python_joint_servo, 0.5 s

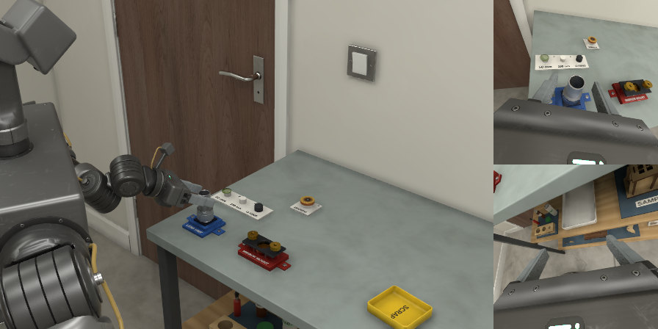R joints 11 28 -23 115 -57 -39 -106, 468 -124 767, 47 57 -68, 54 -79 -29, 110. L joints 6 64 -55 143 58 -64 -155, 453 382 907, 86 11 -50, 13 -99 0, 65. Torso joints 710. Base. Camera 75 -933 1699, 31 83 -46, 93 -36 -2
right.servo_j([0.185, 0.494, -0.407, 2.012, -1.000, -0.681, -1.859])
right.gripper.move(0.110)
left.servo_j([0.113, 1.117, -0.956, 2.491, 1.016, -1.112, -2.708])
left.gripper.move(0.065)
torso.move(0.710)
base.move(0.000, 0.000, 0.000)

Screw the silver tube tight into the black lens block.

right.servo_j([0.185, 0.494, -0.407, 2.013, -1.001, -0.682, -1.858])
left.servo_j([0.160, 1.255, -1.101, 2.456, 0.905, -0.906, -2.492])
